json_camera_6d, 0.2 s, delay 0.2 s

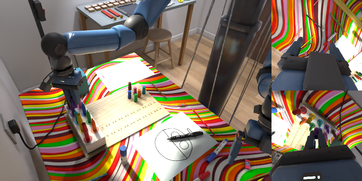R -228 35 730, 5 75 66, -98 -10 19, 15. L 313 204 531, -15 90 40, -91 -29 31, 94. Base. Camera 711, 0 -74 -67
{"right": {"position": [-0.228, 0.035, 0.730], "rotation": [-0.205, 0.651, -0.731, -0.977, -0.096, 0.188], "gripper": 0.015}, "left": {"position": [0.313, 0.204, 0.531], "rotation": [-0.392, 0.314, -0.864, -0.907, -0.287, 0.307], "gripper": 0.094}, "base": [0.000, 0.000, 0.000]}

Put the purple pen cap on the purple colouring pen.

{"right": {"position": [-0.263, 0.015, 0.775], "rotation": [-0.205, 0.651, -0.731, -0.978, -0.105, 0.181], "gripper": 0.006}, "left": {"position": [0.312, 0.205, 0.532], "rotation": [-0.393, 0.315, -0.864, -0.907, -0.286, 0.308], "gripper": 0.094}, "base": [0.000, 0.000, 0.000]}
